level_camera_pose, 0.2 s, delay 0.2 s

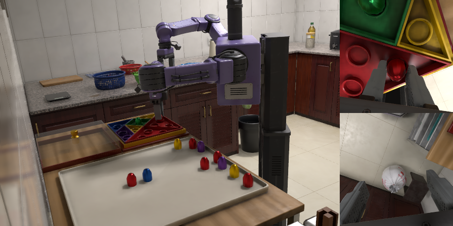R -39 302 1661, 0 100 0, -51 0 -86, 94. L -85 455 1383, 0 100 0, 21 0 98, 33. Base. Camera 502, -2 31 95, 100 8 0
R490576665500600500449500414094 L479614596500600500521500598033 B500500500

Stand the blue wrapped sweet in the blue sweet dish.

L479612596500600500521500598044
